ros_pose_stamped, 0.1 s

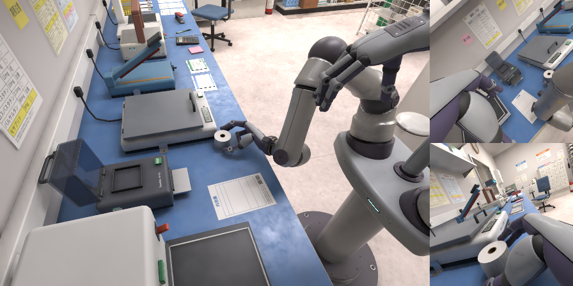R 574 -208 879, 86 -22 -46, -14 -97 20, 72, tips 17 7 137, 27 96 138, 6 94 138, -11 30 88. L 389 51 1216, 0 0 -100, -98 17 0, 106, tips 17 12 136, 28 -115 137, 5 -116 138, -18 -116 134. Camera 710 378 1474, -11 -69 -72, -99 17 -1
right_pose: {position: {x: 0.5742, y: -0.2080, z: 0.8787}, orientation: {x: 0.853, y: -0.008, z: 0.507, w: 0.123}}
right_gripper: {position: 0.0715}
right_thumb: {thumb_x: 0.0166, thumb_y: 0.0071, thumb_z: 0.1373}
right_index: {index_x: 0.0266, index_y: 0.0958, index_z: 0.1382}
right_middle: {middle_x: 0.0055, middle_y: 0.0945, middle_z: 0.1378}
right_ring: {ring_x: -0.0109, ring_y: 0.0305, ring_z: 0.0879}
left_pose: {position: {x: 0.3890, y: 0.0506, z: 1.2155}, orientation: {x: 0.642, y: -0.766, z: 0.000, w: 0.000}}
left_gripper: {position: 0.1056}
left_thumb: {thumb_x: 0.0165, thumb_y: 0.0121, thumb_z: 0.1358}
left_index: {index_x: 0.0284, index_y: -0.1149, index_z: 0.1373}
left_middle: {middle_x: 0.0055, middle_y: -0.1156, middle_z: 0.1378}
left_ring: {ring_x: -0.0176, ring_y: -0.1160, ring_z: 0.1338}

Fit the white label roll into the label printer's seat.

right_pose: {position: {x: 0.5739, y: -0.2079, z: 0.8790}, orientation: {x: 0.853, y: -0.008, z: 0.507, w: 0.122}}
right_gripper: {position: 0.0607}
right_thumb: {thumb_x: 0.0169, thumb_y: 0.0121, thumb_z: 0.1373}
right_index: {index_x: 0.0266, index_y: 0.0912, index_z: 0.1382}
right_middle: {middle_x: 0.0055, middle_y: 0.0900, middle_z: 0.1378}
right_ring: {ring_x: -0.0109, ring_y: 0.0298, ring_z: 0.0860}
left_pose: {position: {x: 0.3889, y: 0.0506, z: 1.2155}, orientation: {x: 0.642, y: -0.766, z: 0.000, w: 0.000}}
